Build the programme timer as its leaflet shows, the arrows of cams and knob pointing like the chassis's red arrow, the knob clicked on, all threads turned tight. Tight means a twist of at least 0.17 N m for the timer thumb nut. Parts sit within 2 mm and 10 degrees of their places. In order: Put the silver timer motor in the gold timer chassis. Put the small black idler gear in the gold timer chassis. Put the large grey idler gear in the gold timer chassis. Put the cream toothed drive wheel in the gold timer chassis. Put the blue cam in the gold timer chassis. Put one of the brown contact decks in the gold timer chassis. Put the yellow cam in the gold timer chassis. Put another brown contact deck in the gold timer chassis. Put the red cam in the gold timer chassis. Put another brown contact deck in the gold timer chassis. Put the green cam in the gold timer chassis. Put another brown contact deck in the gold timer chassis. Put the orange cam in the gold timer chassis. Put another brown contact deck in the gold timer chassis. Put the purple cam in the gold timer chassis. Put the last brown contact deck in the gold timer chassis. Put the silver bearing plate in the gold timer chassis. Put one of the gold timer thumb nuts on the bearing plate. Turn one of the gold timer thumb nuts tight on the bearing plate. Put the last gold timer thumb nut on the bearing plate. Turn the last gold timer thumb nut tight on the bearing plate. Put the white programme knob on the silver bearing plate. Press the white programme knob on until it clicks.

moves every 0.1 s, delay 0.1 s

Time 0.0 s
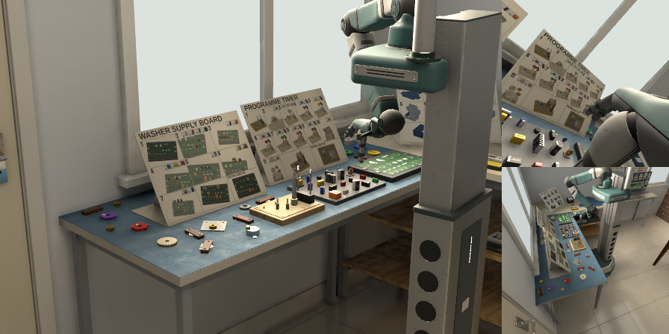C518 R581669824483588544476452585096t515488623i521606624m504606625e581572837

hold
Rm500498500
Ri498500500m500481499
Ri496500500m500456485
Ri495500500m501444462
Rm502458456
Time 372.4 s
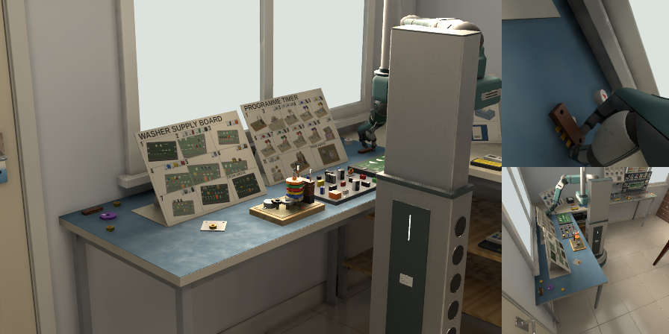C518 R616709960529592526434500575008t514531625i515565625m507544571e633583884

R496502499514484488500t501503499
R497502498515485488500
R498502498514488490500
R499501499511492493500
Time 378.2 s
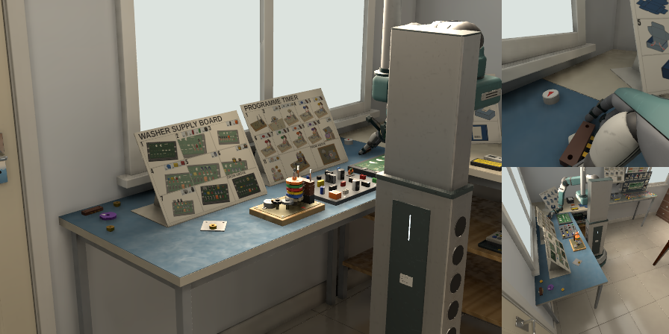C518 R611710956442575532549500587055t515499625i515594625m507543574e636589884

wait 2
Rt500504500i500495500
hold
Ri500495500
Rt500504500i500495500
Ri500495500
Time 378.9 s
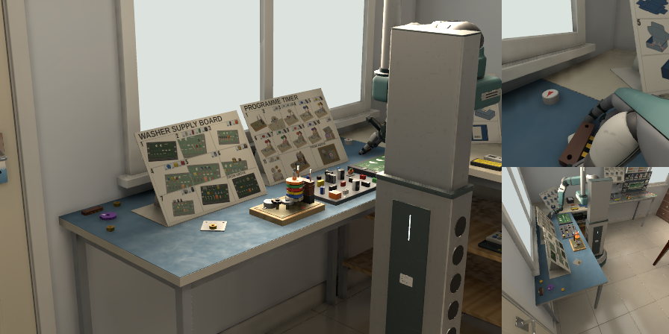C518 R612710956442575532549500587049t516502625i515589625m507543574e636589884

Rt500504500i500495500
Rt499504500i499495500
Rt499502500i500497500
Rt499506500i500494500m500500498
Rt500509500i501491500m500500497
R500499500m500500497
R500490500t500510500i501490500m500500497
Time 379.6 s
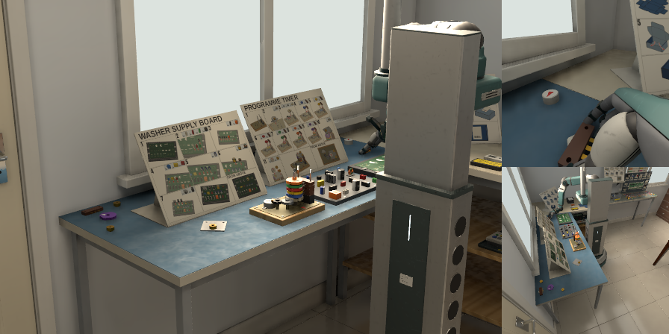C518 R612710956442575532549500587044t516505625i515585625m507544573e636589884

R500480498m500500497
R501473492500500501500m500500497
R501471481m500500497
R502473463500499500500
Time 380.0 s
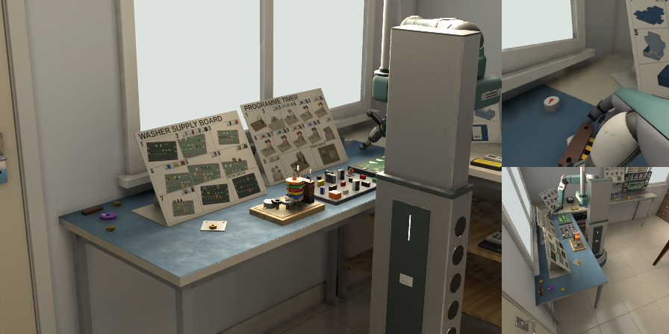C518 R612703955442574533549500587043t515505625i515584626m507544569e636582885

R503477447500498500500m500500497
R503480437500498500500
R500482435500497500500m500500497
R491482437500495500500
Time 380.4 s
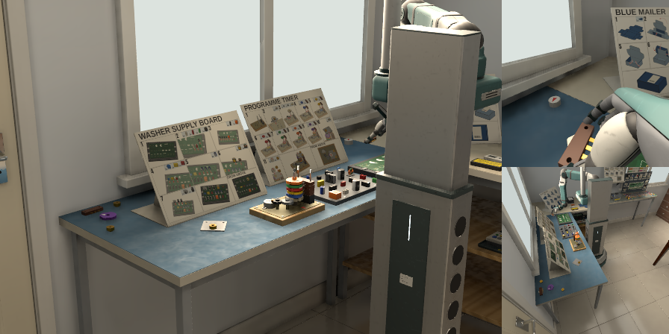C518 R614692934441574532547500588043t515506625i515584626m507544566e635568883

R479481442500492500500
R462481453500488500500t501510500m500501499
R448481463500485500500
R441481467500484501500
